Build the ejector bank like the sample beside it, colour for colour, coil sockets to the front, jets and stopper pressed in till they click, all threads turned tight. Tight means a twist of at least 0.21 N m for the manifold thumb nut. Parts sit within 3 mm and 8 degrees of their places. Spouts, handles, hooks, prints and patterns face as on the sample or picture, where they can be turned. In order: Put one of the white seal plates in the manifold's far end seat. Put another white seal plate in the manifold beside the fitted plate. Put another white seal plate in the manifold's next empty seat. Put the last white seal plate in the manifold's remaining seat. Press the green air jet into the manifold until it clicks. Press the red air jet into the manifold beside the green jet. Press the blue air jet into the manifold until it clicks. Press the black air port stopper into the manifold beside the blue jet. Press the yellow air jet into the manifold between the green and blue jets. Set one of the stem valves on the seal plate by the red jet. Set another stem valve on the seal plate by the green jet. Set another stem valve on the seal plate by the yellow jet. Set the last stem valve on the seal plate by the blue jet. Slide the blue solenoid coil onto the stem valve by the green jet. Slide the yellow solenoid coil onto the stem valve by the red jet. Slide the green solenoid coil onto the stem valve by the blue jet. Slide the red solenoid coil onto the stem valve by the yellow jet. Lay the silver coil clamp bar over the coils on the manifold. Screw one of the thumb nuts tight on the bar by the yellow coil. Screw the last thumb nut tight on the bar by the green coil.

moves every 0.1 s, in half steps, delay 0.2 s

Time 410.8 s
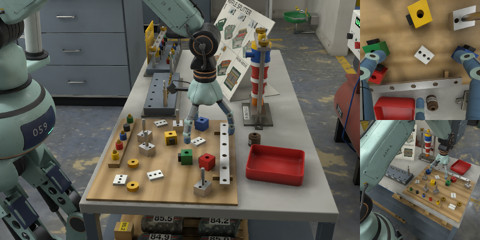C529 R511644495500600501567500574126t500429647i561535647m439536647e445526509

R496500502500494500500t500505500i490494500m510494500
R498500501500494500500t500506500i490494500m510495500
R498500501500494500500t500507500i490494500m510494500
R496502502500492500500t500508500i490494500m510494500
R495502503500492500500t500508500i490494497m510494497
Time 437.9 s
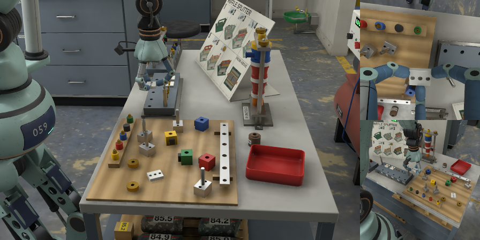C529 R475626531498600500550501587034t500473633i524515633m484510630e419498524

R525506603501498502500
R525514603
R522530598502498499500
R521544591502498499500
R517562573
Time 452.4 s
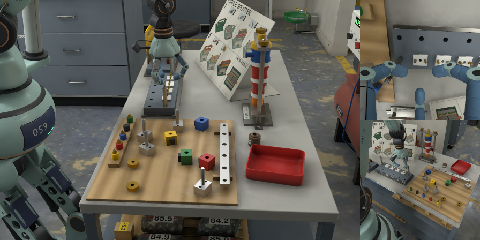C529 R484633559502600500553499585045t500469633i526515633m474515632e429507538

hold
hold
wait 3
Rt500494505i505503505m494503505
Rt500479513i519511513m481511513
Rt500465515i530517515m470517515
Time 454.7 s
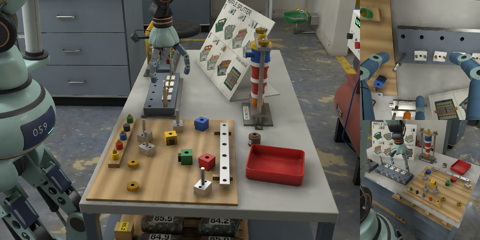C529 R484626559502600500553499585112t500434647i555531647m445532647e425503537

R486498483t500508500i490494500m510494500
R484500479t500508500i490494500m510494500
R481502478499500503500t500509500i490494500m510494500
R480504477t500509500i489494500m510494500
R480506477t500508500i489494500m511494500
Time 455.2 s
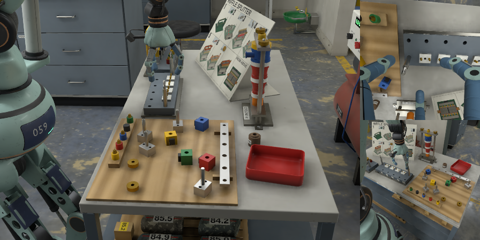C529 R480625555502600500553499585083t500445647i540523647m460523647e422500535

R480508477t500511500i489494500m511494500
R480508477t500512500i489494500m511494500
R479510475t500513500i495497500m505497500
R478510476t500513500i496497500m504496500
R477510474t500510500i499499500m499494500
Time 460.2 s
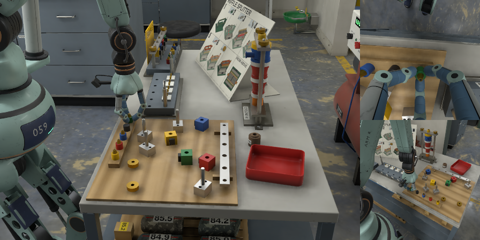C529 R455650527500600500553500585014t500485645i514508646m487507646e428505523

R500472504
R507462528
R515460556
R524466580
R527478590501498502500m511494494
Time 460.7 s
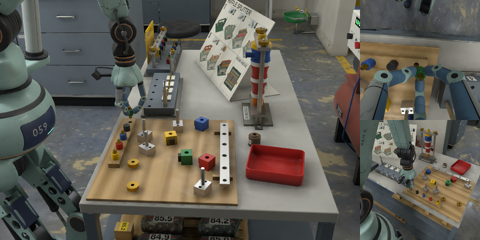C529 R456644531500600500553500585015t500485646i514508646m487507646e424502524

R528486596t500509496i488494494m513493493
R527490599t500508496i489495494m511494494
R527494599t500509495i488494493m512493493
R526496597503498501500t500510495i486493492m514492492
R526498597t500509496i488493494m512493493
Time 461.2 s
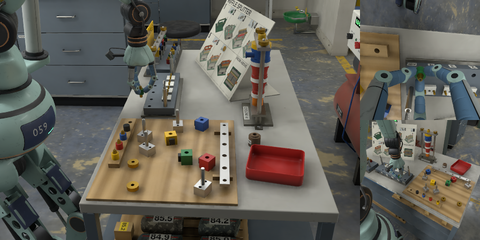C529 R464639556500600500552500585015t500485646i514508646m487507646e423501536

R528500596503498501500t500510495i487493492m514492492
R526506593t500509496i488493494m512493493
R522512581t500507497i490495495m510494495
R516518558
R508520532502498499500
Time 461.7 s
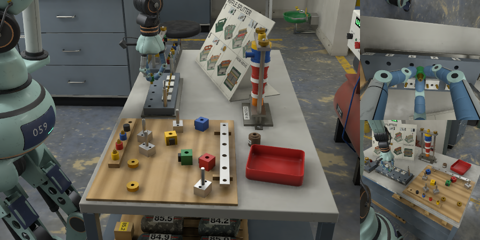C529 R471639582499600501551500586014t500485645i514508645m487507646e428507549

R504512511
R502504504
hold
hold
R498504501499500498500
R498508501498500496500
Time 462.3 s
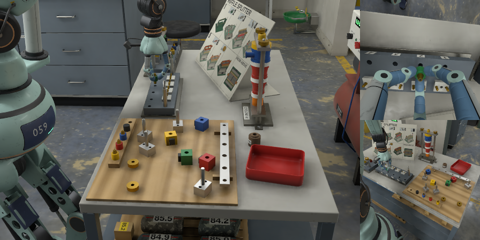C529 R473642588499600501550499587015t500485646i514508646m487507646e430512554

R498508501
R500508500
R500510500
R500512500
R500514500
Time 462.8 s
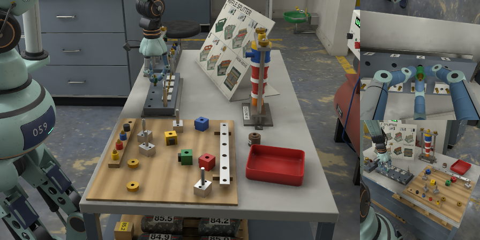C529 R473644588500600501550499587015t500485646i514508646m487507646e431513555

R500514500
hold
hold
hold
Rt500510495i487493492m513492492
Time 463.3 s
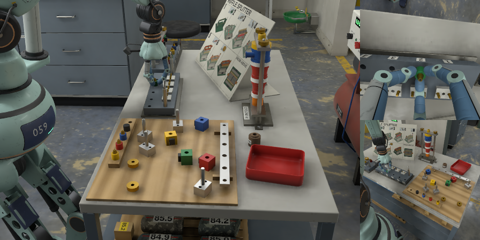C529 R473647588500600501550499587015t500485646i514508646m487507646e432514556

Rt500519490i477487484m524486483
R500502500t500526484i469482475m532482474
R500508500i469482475m532482474
R500514500t500525484
R500522500t500528481i465480470m535480469
R500526500t500531477i462478464m538478463
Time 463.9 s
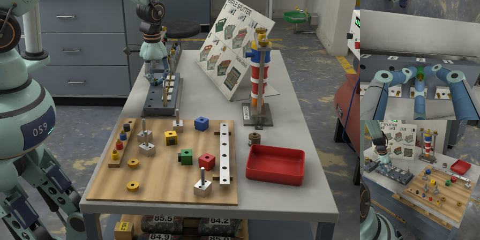C529 R473648588500600501550499587013t500486645i514507645m488506645e432515556

R500526500t500534474i460477459m541477457
Rm540477457
R498516501i460477460
R498506501t500533475m540477458
R500500500
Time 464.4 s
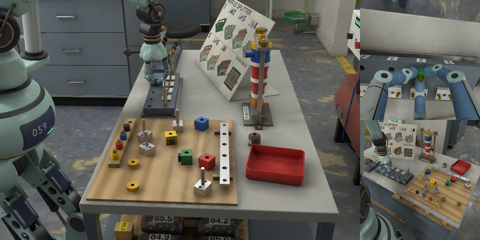C529 R473648588501600501550499586012t500487644i513508644m488506644e433515556

R500496500
hold
R498496501t500530478i462478465m538479463
Rt500533475i460477459m540477457
hold
Rt500526482i467481472m534481470
Rt500510495i487492493m513492492
Rt500499500i501500500m499500500
Rt500497500i502501500m498501500
R500498500
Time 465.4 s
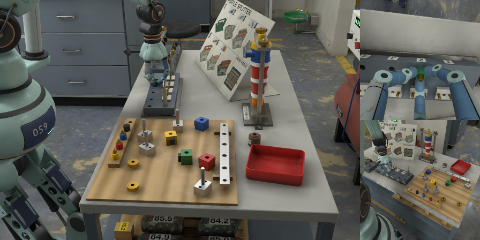C529 R473648588501600501550499586013t500486644i514508645m488506645e432515556

hold
R500496500
R500484500
R499470494
R494460469m499501500
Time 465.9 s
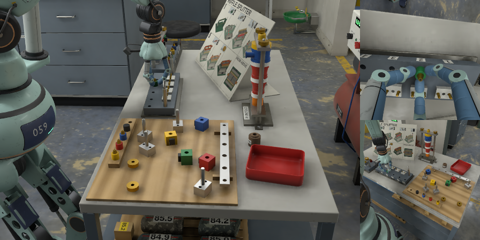C529 R473647588500600501550499587019t500483645i516509645m485508646e432514556

R488456441t500496501i503502501m496503501
R481464417500502500500t500495502i504502501m495504501
R480478401t500495502
R480488397t500497501m497502500
R479492395i502501501m498501500
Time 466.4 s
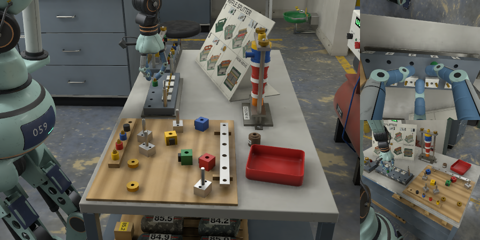C529 R470638577501600501551499586024t500480645i518510645m483510646e426506547

R477496396t500499500i501501501
R478498398498502501500
R480500397
R479502395
R477502396
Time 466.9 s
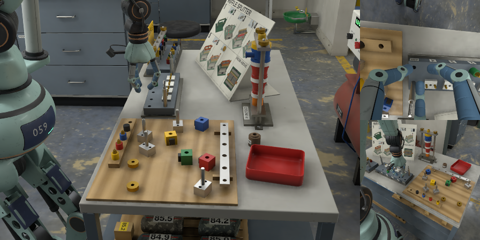C529 R464636549501600501551499586030t500477646i520512647m480512646e420499533

R480504397498502501500
R480506397
R480506397
R480506397
R480510397
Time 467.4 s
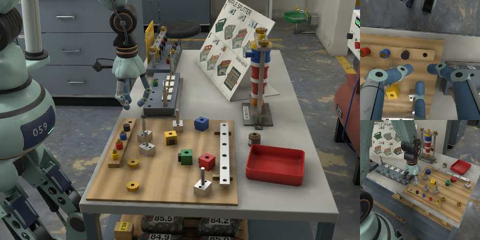C529 R458637520500600501552499585031t500477646i520512647m480512646e417497520

R480514401498502501500
R483518411
R488522436
R493520463
R498512483
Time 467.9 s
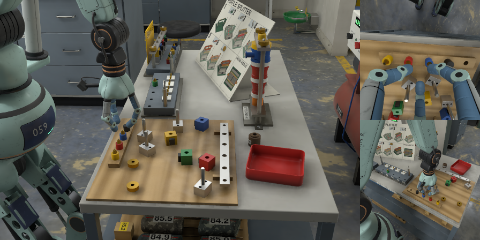C529 R452640494500600501553499585031t500477646i520512647m480512646e417499508

hold
hold
hold
R501510502
R501520502
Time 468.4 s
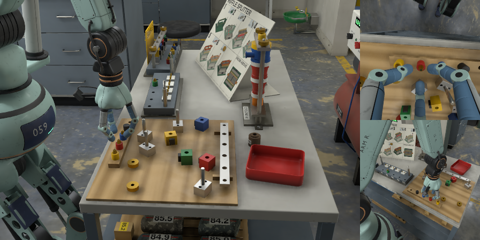C529 R451642489500600500553500585031t500477646i520512647m480512646e418501505

R501528502
R501530502
R501526502
R500520500
R500512500
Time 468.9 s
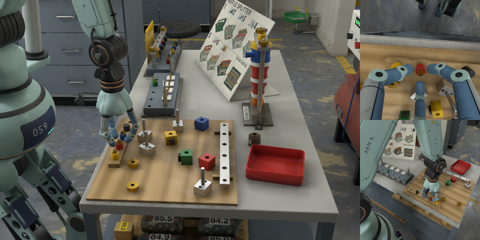C529 R451648489500600500553500585031t500477646i520512647m480512646e422504503

hold
hold
Rt500505500i495497500m504498500
hold
hold
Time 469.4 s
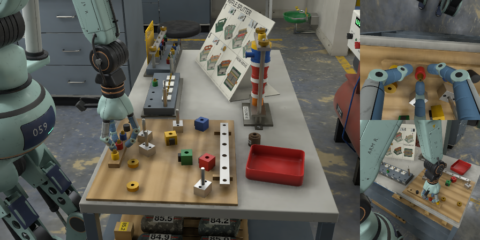C529 R451651489500600500553500585031t500477646i520512647m480512646e425506502

Rt500505500i496497500m504498500
Ri497498500m504498500
Rt500501500i499499499m500499500
Rt500504498i493496496m505497497
Rt500508496i488493493m510494494
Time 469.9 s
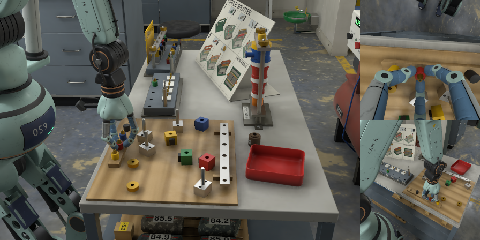C529 R451650489500600500553500585018t500484647i515508647m485509647e425506502

Rt500511494i486492492m514492492
Rm513493493
hold
Ri487492493m513493493
Rt500510495
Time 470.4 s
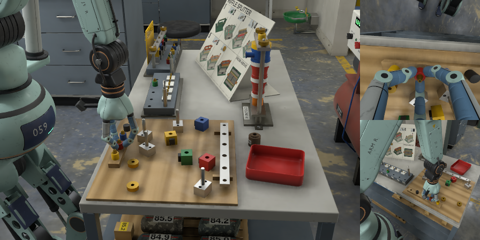C529 R451651489500600500553500585014t500485645i513507646m486508645e425506502

R500498500i486491492m514492492
R500484500
R500468504
R503448519
R507436537
R512440564
R515452585
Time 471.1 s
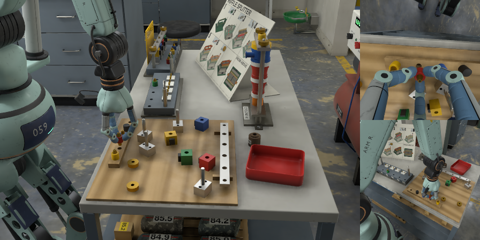C529 R452644491500600500553500585014t500485645i513507646m486508645e420502505

R518468595
R518478600500498500500
R519486601
R519490604
R519494604501500502500
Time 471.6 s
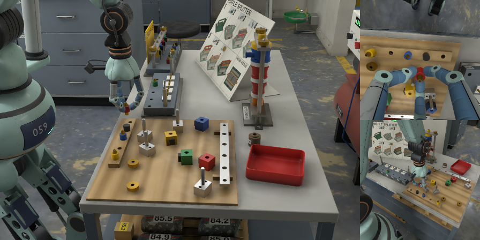C529 R456632513500600499553501585014t500485645i513507646m486508645e412495518

R520496603
R520498603
R520500603502498499500
R519502601
R520504603
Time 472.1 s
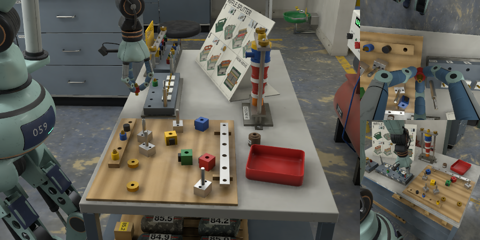C529 R461630541499600499552502585014t500485645i513507646m486508645e415496529

R520506603501500502500
R519506604
R519508604
R519512601502498499500
R519516601
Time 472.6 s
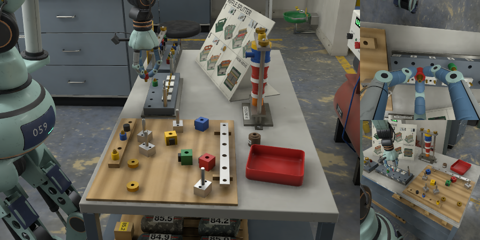C529 R467631569499600498552502586014t500485645i513507646m486508645e421501542

R518520600
R517530589
R515538576500500500500
R509538550
R504532523
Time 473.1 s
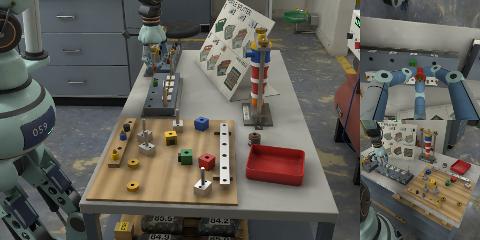C529 R472636595499600498551502586014t500485645i513507646m486508645e427510557

R501518506
hold
hold
R500504500
R500508500
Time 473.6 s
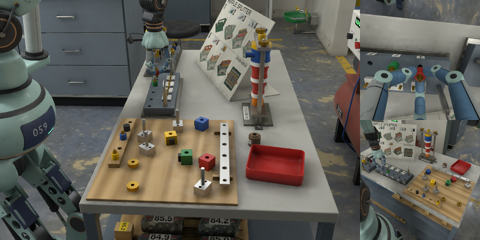C529 R473643603499600498551502586014t500485645i513507646m486508645e431517563

R500510500
R502508499
R502510499
R500512500
R500514500
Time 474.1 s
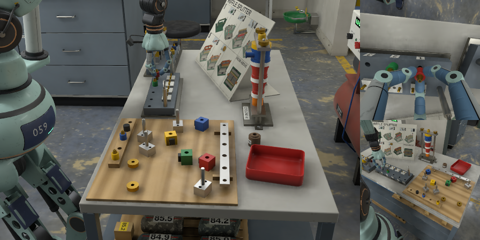C529 R474645603499600498551502586014t500485645i513507646m486508645e431518564

R500514500
R500508500
hold
hold
Rt500515492i482489489m519490489
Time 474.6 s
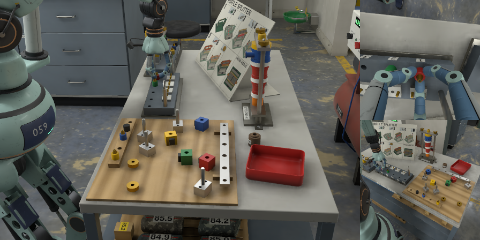C529 R473647603499600498551502586014t500485645i513507646m486508645e432519565

Rt500526483i469481474m531483475
R500502500t500535473i460477459m540478460
R500508500i460477458m540477459
R500516500
R500522500m539477460
R500528500500500500500i460478458
R500528500
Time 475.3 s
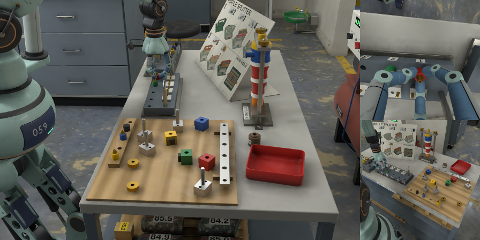C529 R473648603499600499551502586012t500487644i512506645m487508644e433520565

hold
R501518502
R501508502
R503502501
R503498501
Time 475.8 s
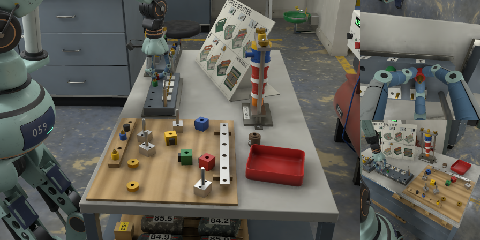C529 R473648602499600499551501586012t500487644i512506644m487508644e433520565

R501496502
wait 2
Rt500519489i476487483m524486484
Rt500500499i499500500m501500500
Rt500498500i501501500m499501500
Rt500498500i501501500m498501500
R500500500
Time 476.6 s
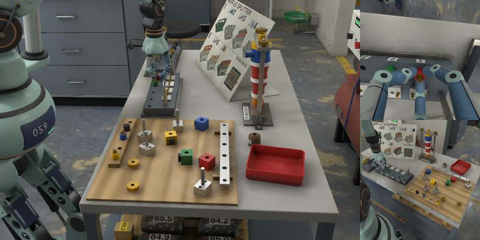C529 R473648603499600499551502586014t500485645i513506645m487508645e432519565

hold
R500492500t500501499
R500476500i499500499
R497462481
R491454450i502501500
R485456424t500496501i505504501m497502501
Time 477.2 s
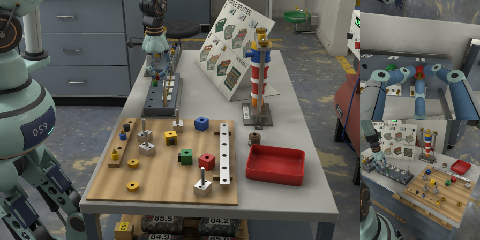C529 R473645603499600499551502586018t500483644i514507645m485509645e432518564

R481468408t500494502i506504501m496502501
R480480397500502500500i504503501m496502501
R480488393
R480492393t500498501i501501501m498501501
R480494393
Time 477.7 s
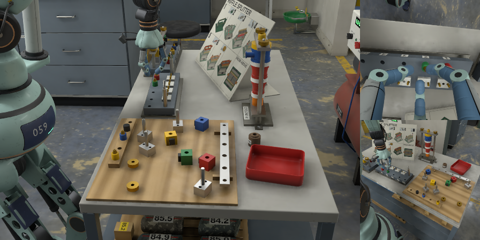C529 R469636582500600499552501586027t500478646i519510646m482511646e425506550

R479496395
R479498395500500500500
R479500395
R481500394
R481502394498502501500
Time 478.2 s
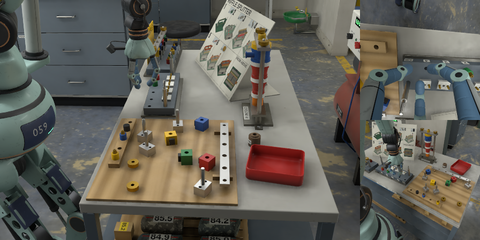C529 R463634553500600500552500586030t500477647i520511647m480511647e420499535

R478504393
R480506393
R481510394500500500500
R481516399
R482522405
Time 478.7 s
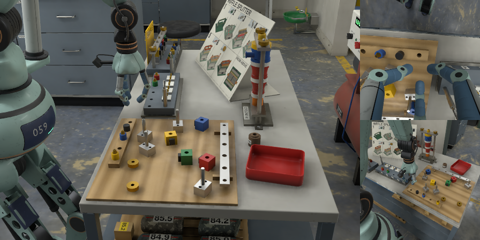C529 R458635524500600500552500585030t500477647i520511647m480511647e416496522

R485526424
R492530452
R497524479
hold
hold
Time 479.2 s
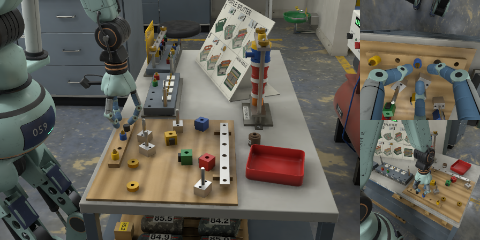C529 R453641503500600501552500585030t500477647i520511647m480511647e418499512

R500500500
R500500500500502500500
hold
hold
R500510500
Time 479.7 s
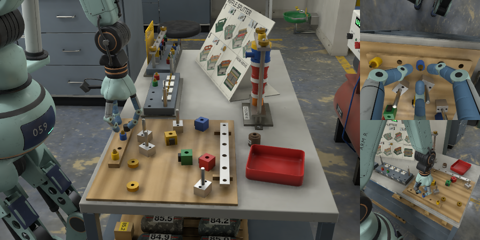C529 R453643502500600500553500585030t500477647i520511647m480511647e420500511

R500520500
R500526500
R500528500
R500526500
R500520500
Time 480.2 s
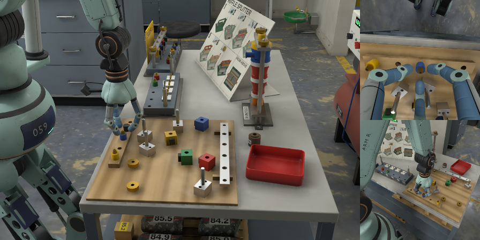C529 R453646502500600500553500585030t500477647i520511647m480511647e423502510

R500512500
hold
hold
Rt500505500i495497500m505498500
hold
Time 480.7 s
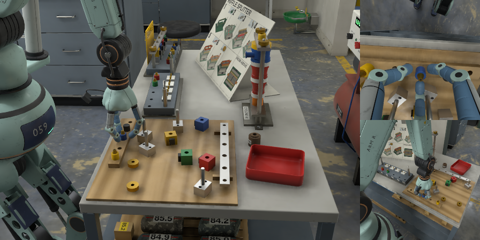C529 R453651502500600500553500585030t500477647i520511647m480511647e426506509

Rt500505500m505497500
Rt500501499m501499499
Rt500505498i494497497m506496497
Rt500503500i498499500m502498500
Rt500504499i494497497m506497498
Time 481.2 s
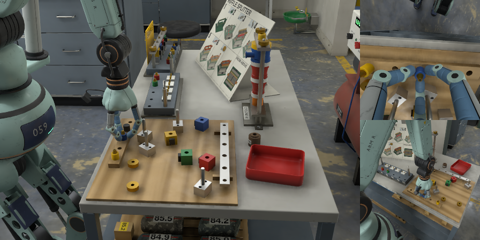C529 R453651502500600500553500585020t500482646i515509647m485509646e426506509

Rt500508496i489494494m511494494
Rt500512494i484491491m516491491
Rm515491491
hold
Ri486492492
